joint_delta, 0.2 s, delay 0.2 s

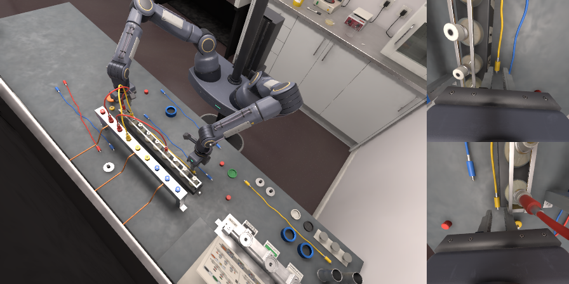R joints 27 54 39 82 -58 66 -61, 553 -243 48, 0 0 -100, 100 2 0, 26. L joints 22 44 26 96 -56 47 -53, 532 234 49, 16 0 -99, -99 -3 -16, 20. Torso joints 522. Base. Camera 904 463 956, -49 -24 -84, -67 72 18

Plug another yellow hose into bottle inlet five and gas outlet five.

R500513490501491485505500 L498519488496487485508500 B500500500
